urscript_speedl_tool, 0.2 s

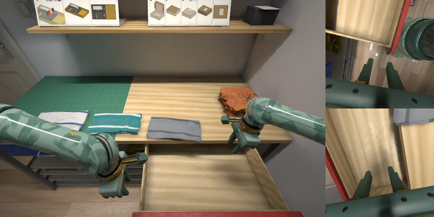R 290 505 312, -10 99 0, 2 0 100, 38. L -121 494 159, 13 99 -1, 2 -1 -100, 31. Base. Head 0 43. Camera 1370, 0 68 73, 100 0 0

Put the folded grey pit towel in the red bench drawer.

speedl(in_tool([0.030, 0.028, 0.015, 0.00, 0.00, 0.48]), a=5) # right
rq_move(117) # right
speedl(in_tool([0.014, -0.078, 0.016, 0.01, 0.00, -0.39]), a=5) # left
rq_move(115) # left
set_base([0.000, 0.000, 0.00])
set_head([0.00, 0.00])
